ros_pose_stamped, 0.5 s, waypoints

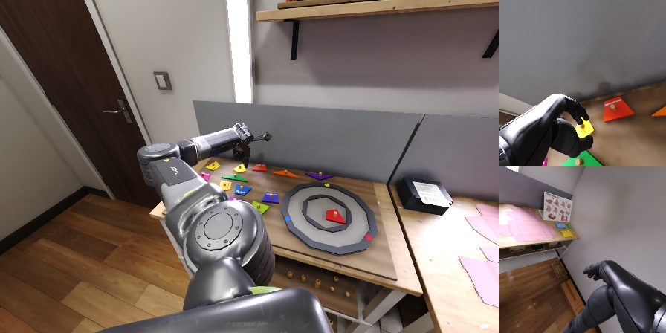R 312 -385 552, 0 0 -100, 100 0 0, 96, tips 15 -12 123, 21 106 124, 4 106 125, -13 107 122, -28 104 102. L 125 806 76, 0 0 -100, -7 -100 1, 26, tips 15 -26 125, 24 -67 126, 6 -68 126, -10 -41 66, -21 -39 59. Base. Head 79 36. Camera 31 87 582, 12 80 -59, 98 -19 -5
right_pose: {position: {x: 0.3124, y: -0.3852, z: 0.5523}, orientation: {x: 0.707, y: 0.707, z: 0.001, w: 0.001}}
right_gripper: {position: 0.0960}
right_thumb: {thumb_x: 0.0149, thumb_y: -0.0120, thumb_z: 0.1231}
right_index: {index_x: 0.0211, index_y: 0.1056, index_z: 0.1242}
right_middle: {middle_x: 0.0039, middle_y: 0.1063, middle_z: 0.1253}
right_ring: {ring_x: -0.0126, ring_y: 0.1067, ring_z: 0.1216}
right_little: {little_x: -0.0282, little_y: 0.1043, little_z: 0.1022}
left_pose: {position: {x: 0.1247, y: 0.8059, z: 0.0761}, orientation: {x: 0.999, y: -0.037, z: -0.002, w: 0.003}}
left_gripper: {position: 0.0263}
left_thumb: {thumb_x: 0.0150, thumb_y: -0.0261, thumb_z: 0.1246}
left_index: {index_x: 0.0242, index_y: -0.0671, index_z: 0.1256}
left_middle: {middle_x: 0.0063, middle_y: -0.0676, middle_z: 0.1256}
left_ring: {ring_x: -0.0099, ring_y: -0.0406, ring_z: 0.0657}
left_little: {little_x: -0.0215, little_y: -0.0393, little_z: 0.0593}
base: {forward: 0.0000, left: 0.0000, turn_left: 0.000}
head: {pan: 1.381, tilt: 0.622}

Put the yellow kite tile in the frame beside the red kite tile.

right_pose: {position: {x: 0.3127, y: -0.3857, z: 0.5521}, orientation: {x: 0.707, y: 0.707, z: 0.000, w: -0.001}}
left_pose: {position: {x: 0.0984, y: 0.8390, z: 0.0564}, orientation: {x: 0.998, y: -0.069, z: 0.000, w: 0.000}}
left_gripper: {position: 0.0269}
left_thumb: {thumb_x: 0.0152, thumb_y: -0.0267, thumb_z: 0.1246}
left_index: {index_x: 0.0242, index_y: -0.0672, index_z: 0.1256}
left_middle: {middle_x: 0.0063, middle_y: -0.0675, middle_z: 0.1256}
left_ring: {ring_x: -0.0099, ring_y: -0.0406, ring_z: 0.0658}
left_little: {little_x: -0.0210, little_y: -0.0394, little_z: 0.0588}
base: {forward: 0.0000, left: -0.0001, turn_left: 0.000}
